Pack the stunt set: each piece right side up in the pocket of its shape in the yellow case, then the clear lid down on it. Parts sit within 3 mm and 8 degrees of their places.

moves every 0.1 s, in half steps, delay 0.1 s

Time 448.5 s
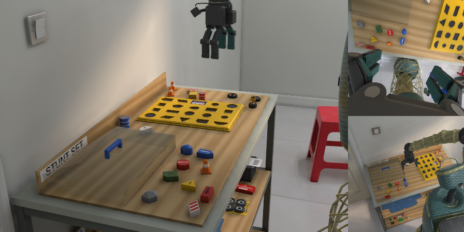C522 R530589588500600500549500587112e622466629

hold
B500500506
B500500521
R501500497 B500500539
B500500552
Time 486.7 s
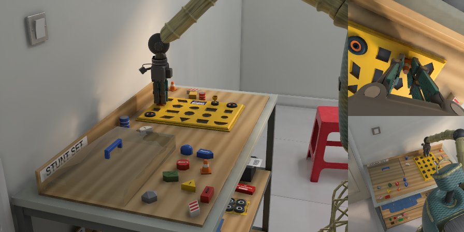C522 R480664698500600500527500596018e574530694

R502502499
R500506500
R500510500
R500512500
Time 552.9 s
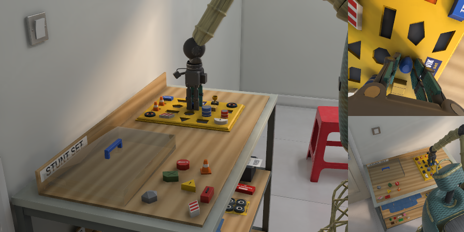C522 R515667685500600500535500594037e585511691

R500458500
R499432487
R498416463500498500500e533450482
R492428430500496500513e517452463
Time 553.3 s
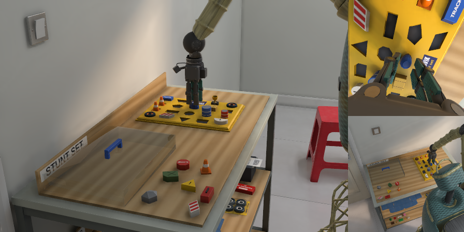C522 R515656684500600500535500594037e591503689

R488460397502496499500e487466442
R486488375502494499500
R484498369500492500500
R486498367499492498500
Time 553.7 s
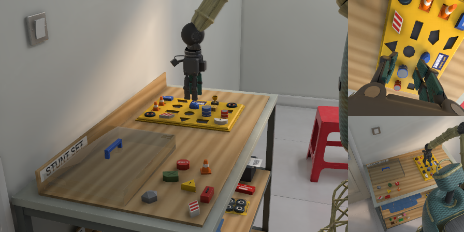C522 R512649661500600501531499595050e585497673

R485498370497492499500e462494427
R485500370498492501500e464498428
R485500370498492501500e465500425
R485500370500490500500e467502421
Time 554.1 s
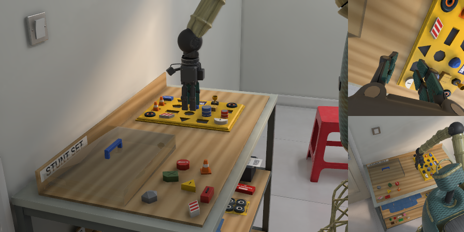C522 R509649633500600500525500597050e577495656

R485500370500490500500
R485500370498490501500
R485498370497492499500
R485502370497492499500e473516427
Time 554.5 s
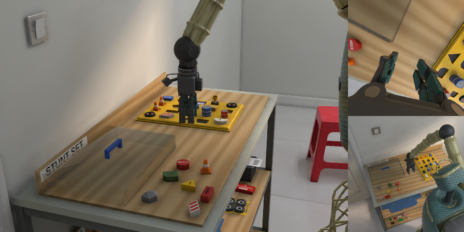C522 R506649609500600501519499598050e572496642

R485506370498492501500e472520425
R486514379500492500500e472524425
R486520391500494500500
R490530412498496501500
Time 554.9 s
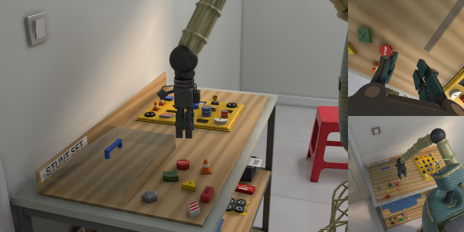C522 R502651579500600501513499599050e565502621

R493538436498496501500
R497536464
R498528485
R498516497
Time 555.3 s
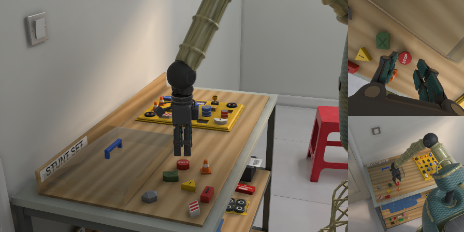C522 R501658566500600501510499599050e561507613

hold
hold
hold
R499522503
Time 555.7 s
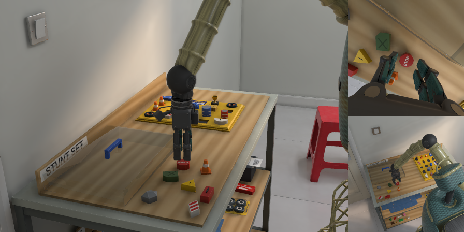C522 R501659566500600500510500599050e560508612

R499542503500502500500
R498546501
R497532499500500500480
R500516500
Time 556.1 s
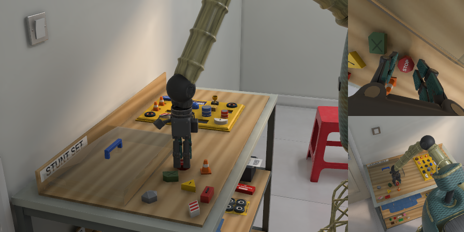C522 R500668567500600500511500599048e557513610

hold
hold
hold
hold
R501472506e511482517
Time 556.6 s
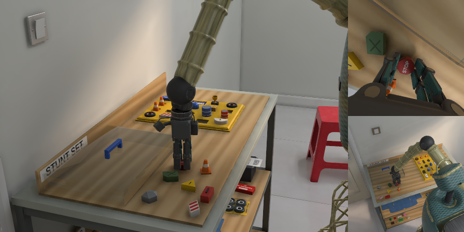C522 R500668567500600500511500599039e557513610

R501444521500502500500e523462533
R505432561500506500500e530450559
R510442600500506500500
R509462624500506500500
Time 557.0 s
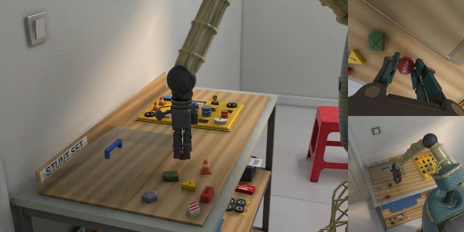C522 R501659572500600501513500599039e561507617

R509480631499508498500
R510492633500510500500e524486591
R511498635502510499500e523492589
R511500635502510499500e524494584
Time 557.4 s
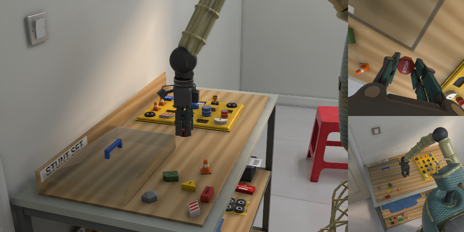C522 R503653604499600499520501598039e568500641

R509500636502510499500e526496583
R508500634502510499500e527498582
R510500633502510499500e530502583
R510502633501510502500e534504580
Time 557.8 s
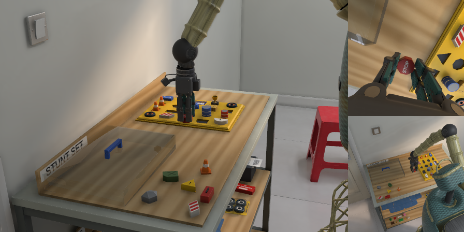C522 R505653633500600499527500596039e575500660

R510504633501510502500e533508579
R509506624502508499500e529514574
R508512611502506499500
R506522586
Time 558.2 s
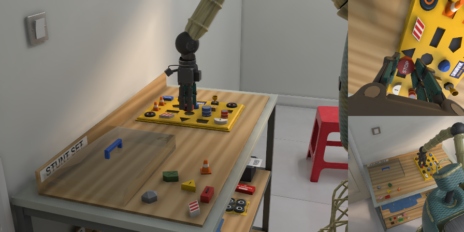C522 R508655660500600499533500594039e581503677

R504528559501502502500
R502526529
R500520507
R502512499502500499500
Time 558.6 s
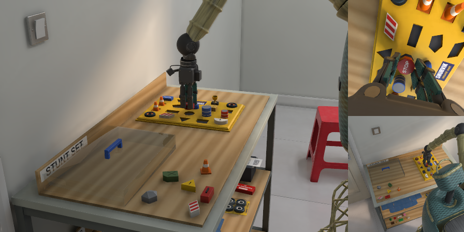C522 R509660671499600500534501594039e581507681

hold
hold
hold
R499502498
